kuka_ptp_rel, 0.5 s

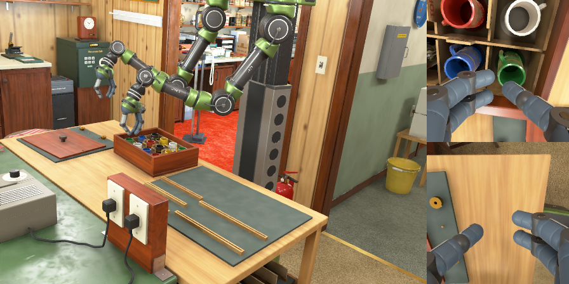R joints 30 19 105 27 -93 143, 555 -434 167, 0 0 -100, -96 -27 0, 30, tips 0 -24 146, 12 23 147, -12 23 147. L joints -31 24 86 -23 -81 -142, 587 -47 103, -5 -1 -100, 99 14 -6, 8, tips 0 13 145, 12 -12 147, -12 -12 146. Torso joints 693. Base. Camera 1301 1477 675, -57 -75 -34, -81 58 9

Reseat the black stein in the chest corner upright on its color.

R: GRIP(29.8)
L: PTP_REL {A1 0.18, A2 -0.36, A3 1.78, A4 3.04, A5 -1.68, A6 15.90}
L: GRIP(9.8)
L: SET_thumb({thumb_x 0.0, thumb_y 0.9, thumb_z 0.0})
L: SET_index({index_x 0.0, index_y -1.4, index_z -0.1})
